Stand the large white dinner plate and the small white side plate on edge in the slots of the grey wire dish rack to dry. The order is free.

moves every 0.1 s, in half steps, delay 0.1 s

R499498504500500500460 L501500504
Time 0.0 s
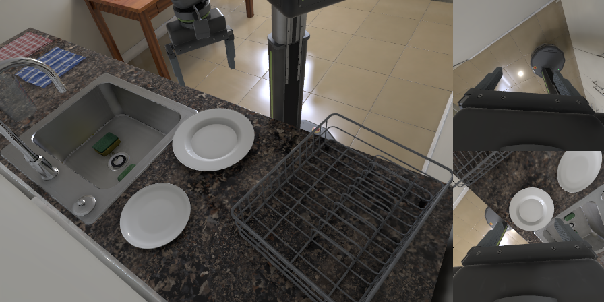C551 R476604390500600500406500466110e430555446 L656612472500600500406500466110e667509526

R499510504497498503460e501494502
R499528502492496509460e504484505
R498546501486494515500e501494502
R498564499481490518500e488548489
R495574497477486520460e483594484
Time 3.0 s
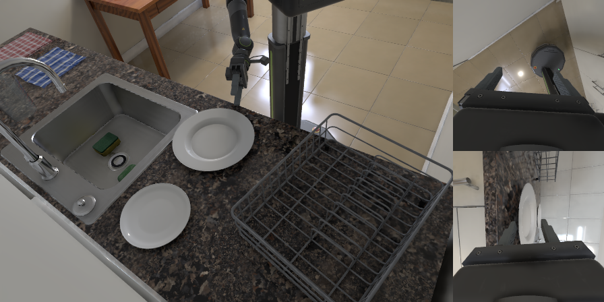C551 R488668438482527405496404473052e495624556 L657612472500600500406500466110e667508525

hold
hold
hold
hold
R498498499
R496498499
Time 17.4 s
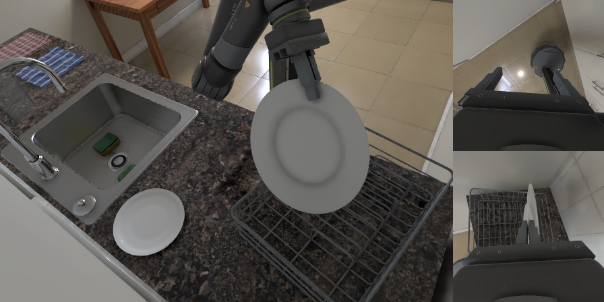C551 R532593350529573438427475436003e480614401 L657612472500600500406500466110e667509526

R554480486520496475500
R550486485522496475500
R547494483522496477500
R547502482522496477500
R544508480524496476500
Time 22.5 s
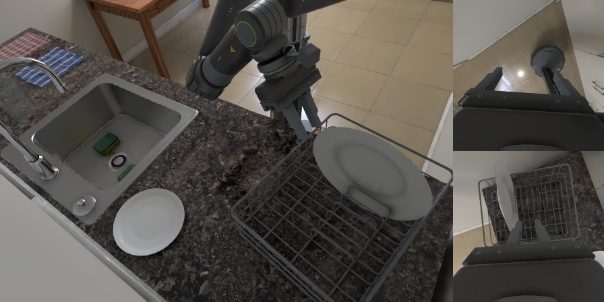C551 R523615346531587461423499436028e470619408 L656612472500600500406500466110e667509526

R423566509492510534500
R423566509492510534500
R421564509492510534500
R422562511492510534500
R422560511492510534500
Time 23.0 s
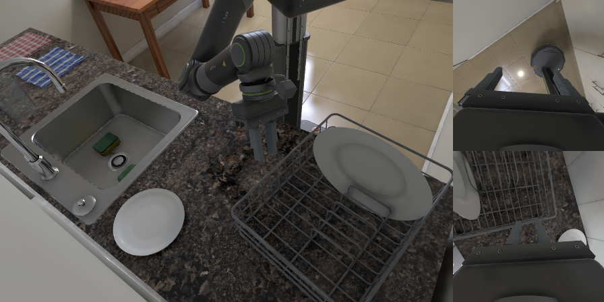C551 R501634348497588453423468445028e463629420 L657612472500600500406500466110e667509526

R419560510492510534500
R419558510492510534500
R420556512492510534500
R420556512492510534500
R422556511492510534500
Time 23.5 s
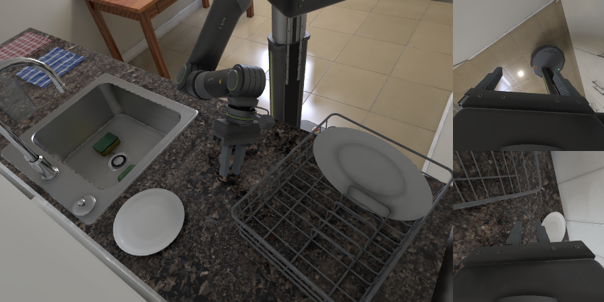C551 R478651351465578448433441455028e459639435 L657612472500600500406500466110e667509526

R422556511492510534500
R422556513492510534500
R424554513491510532500
R430550511492508530500
R447540510493506525500
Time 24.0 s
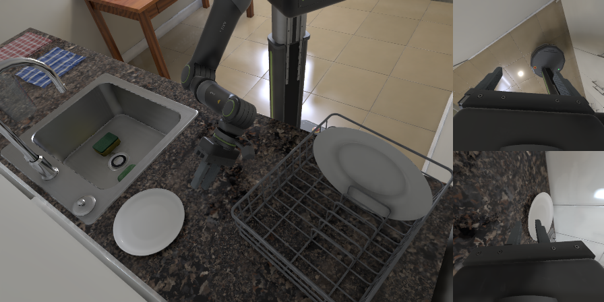C551 R457667354439559448452419466028e460648449 L657612472500600500406500466110e667509526

R461528508495506518500
R481512506497504509500
R495502504
R501498502500500500500
hold
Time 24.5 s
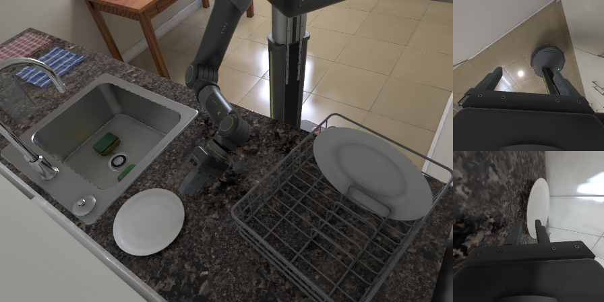C551 R450672355431550448460413470028e461650451 L657612472500600500406500466110e667509526

R498498501
R492504494
R486510488
R481512485
R478510484
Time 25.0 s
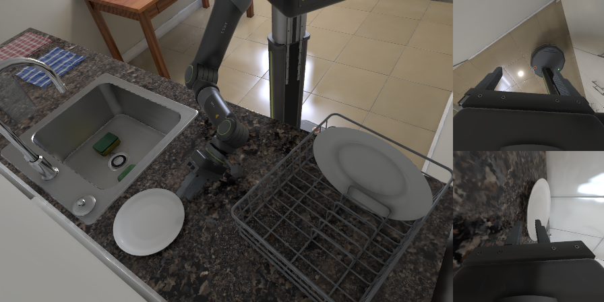C551 R447674352431550448460413470028e461649450 L657612472500600500406500466110e667509526

R478504484
R481500487
R485500492
R488498495
R495496497
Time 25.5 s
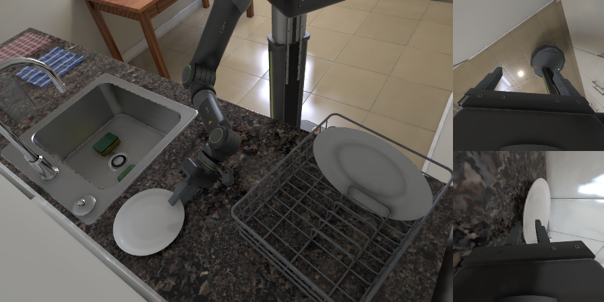C551 R442675348431550448460413470028e459647447 L657612472500600500406500466110e667509526

hold
R501498502
R501498502500500500472
hold
hold
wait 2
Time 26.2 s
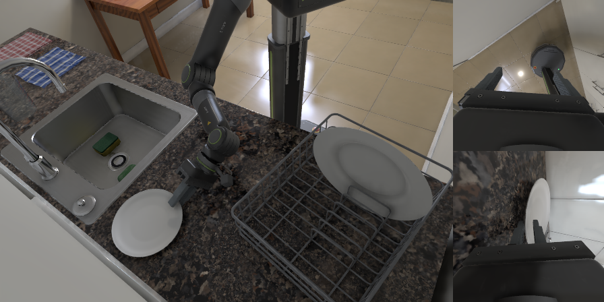C551 R442676348431550448460414469005e459647447 L656612472500600500406500466110e667509526

hold
hold
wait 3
R501494504
hold
R501496504498500501500
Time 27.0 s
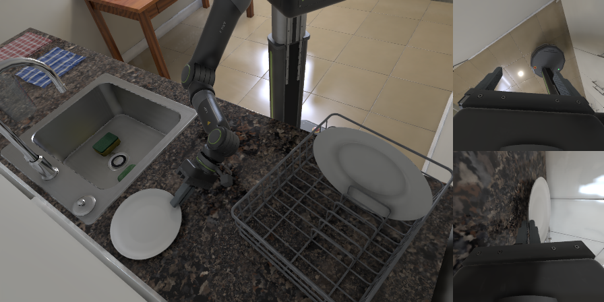C551 R442675348431551448460414469004e459646447 L656612472500600500406500466110e667509526

hold
hold
R503486503
R507472502500500500500
R518454497503498495500
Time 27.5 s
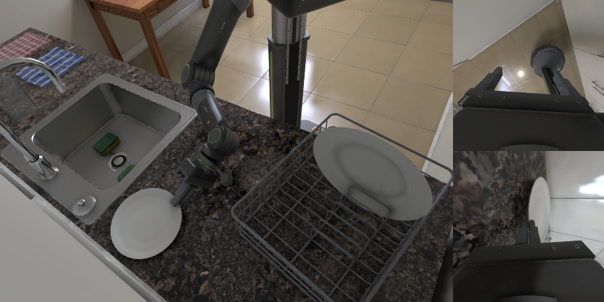C551 R442674348431551448459414469004e458646447 L656612472500600500406500466110e667509526

R532442494505496490500
R551436489507494483500
R564434483512492478500
R570432476515490473500
R572432474515490473500
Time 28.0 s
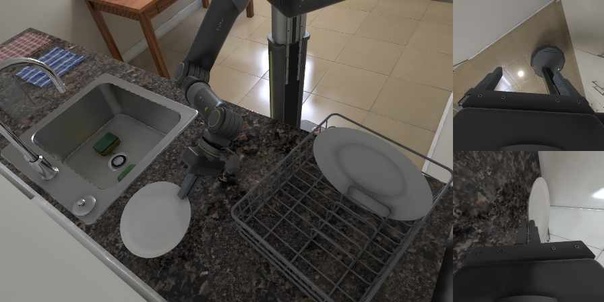C551 R455659345445567451447426459004e456637435 L656612472500600500406500466110e667509526

R569428473513490473500
R568426471512490471500
R568424469510490472500
R566422469509492474500
R564420470508492472500
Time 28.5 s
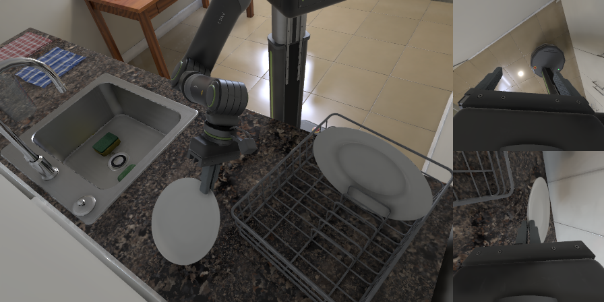C551 R474640336472586458433451444004e462623416 L656612472500600500406500466110e667509526

R567420471508490470500
R567418473506490471500
R568420477506492471500
R568422481508492470500
R568426483508490470500
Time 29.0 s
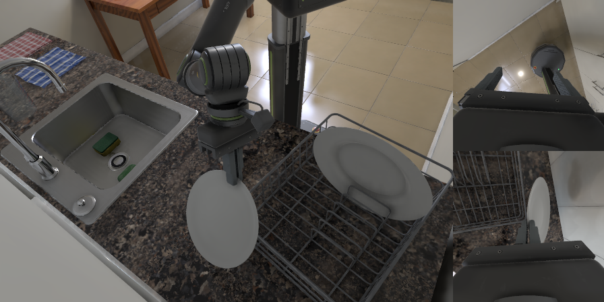C551 R492619327502594466427478435004e472608401 L656612472500600500406500466110e667509527

R571434485507490469500
R570442489510490470500
R569454493512492471500
R570464497512492471500
R571478499514492471500
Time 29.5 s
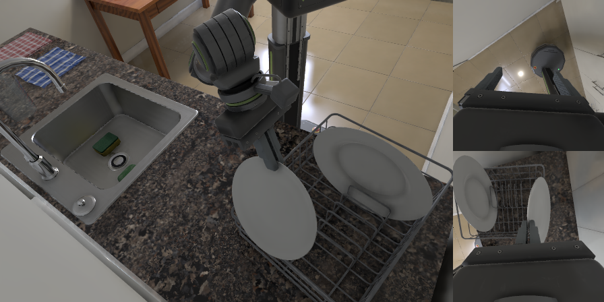C551 R512604323533592478431507428004e484595393 L656612472500600500406500466110e667509527

R568488502517492472500
R566502505518492471500
R567512507519494473500
R565520507520496475500
R562524510520496475500
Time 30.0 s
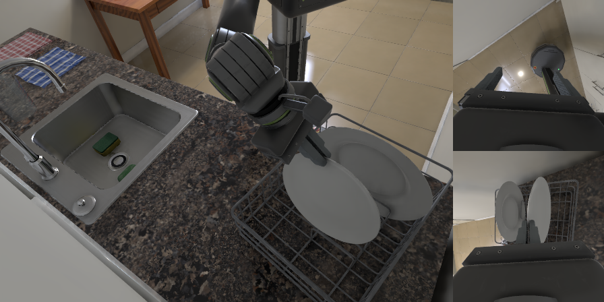C551 R531605323557582498443538427004e493592390 L656612472500600500406500466110e668509527

R549520510515496481500
R536516508510498486500
R517506507506500492500
hold
R497496505
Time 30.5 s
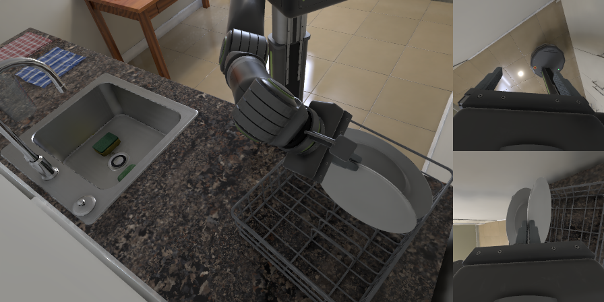C551 R542610324568573508451554432004e498593390 L657612472500600500406500466110e668509527

hold
hold
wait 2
R500496506
hold
hold
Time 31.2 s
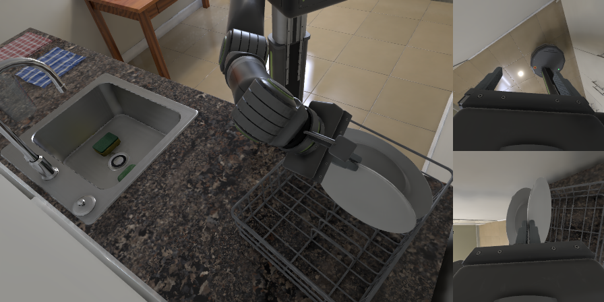C551 R541610324568573508450553432004e498593390 L657612472500600500406500466110e668509527

hold
R500508508498500499500
R501522510
R500536508498500499500
R498544507
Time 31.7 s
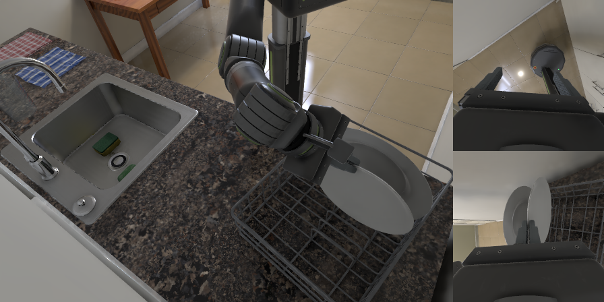C551 R541615325568573507450552431004e496598391 L657612472500600500406500466110e668509527

R497550503
R496548501501500498500
R499542502
R504532505498500501500
R509524510494500506500
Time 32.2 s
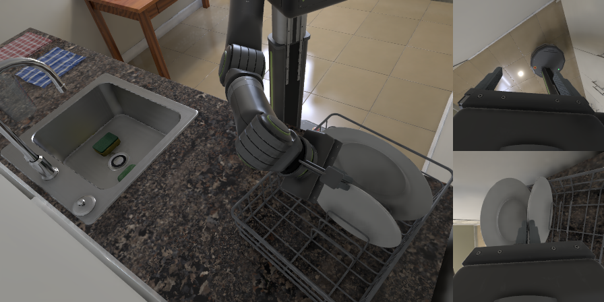C551 R541628325568573507451553431004e496604393 L657612472500600500406500466110e668509527

R510516512492502507500
R510508512493500504500
R505506509497500503500
R502502506498500501500
hold
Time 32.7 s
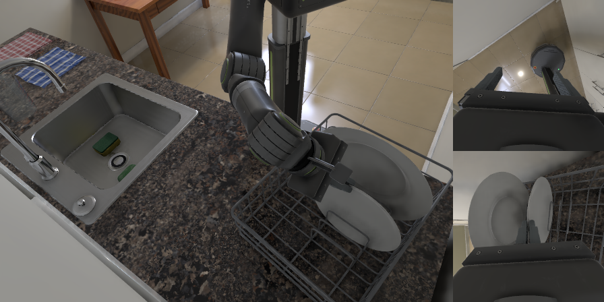C551 R543631327565576503448547429004e496609395 L657612472500600500406500466110e668509527

hold
hold
R499498502
hold
hold
hold
R501498504500500500532
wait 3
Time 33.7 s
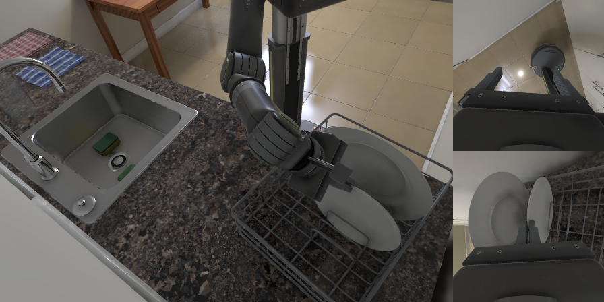C551 R543631327565576503448547429009e496609395 L657612472500600500406500466110e667509527

hold
hold
R497496503
R490486503
R484472503
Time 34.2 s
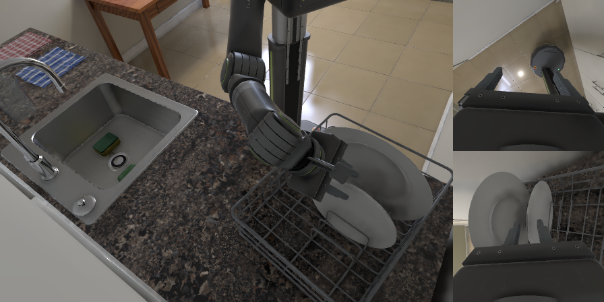C551 R543631327565576503448547429036e496609395 L657612472500600500406500466110e667509527

R478458503499500502500
R470446503
R465438502500500500500
R467440502
R473452502
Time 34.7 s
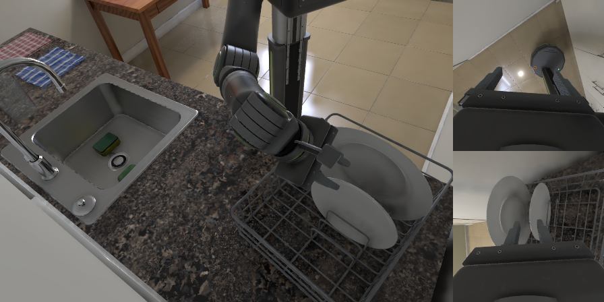C551 R536618326564577503448547429036e491601393 L657612472500600500406500466110e668509527

R482468503
R492484502
R497494503
hold
hold
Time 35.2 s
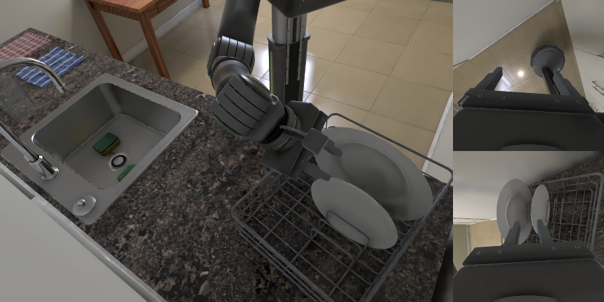C551 R532612326564577503448547429036e490598392 L657612472500600500406500466110e667509527

hold
hold
hold
hold
hold
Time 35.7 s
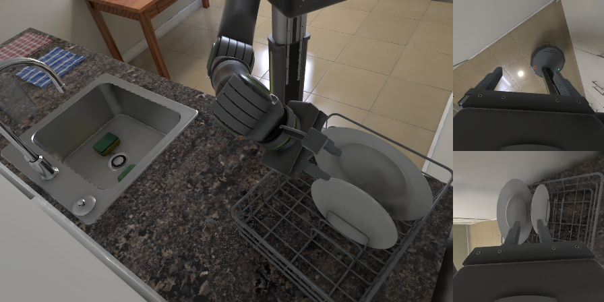C551 R532612326564577503448547429036e490598392 L657612472500600500406500466110e667509527

hold
hold
hold
hold
hold
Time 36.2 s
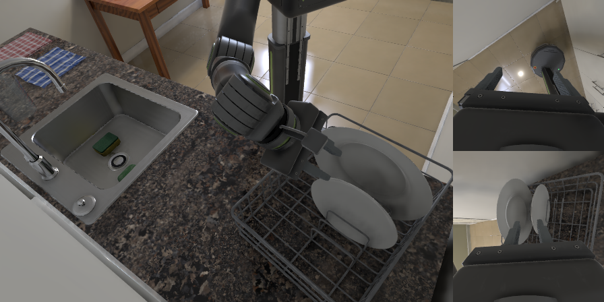C551 R532612326564577503448547429036e490598392 L657612472500600500406500466110e667509527

done
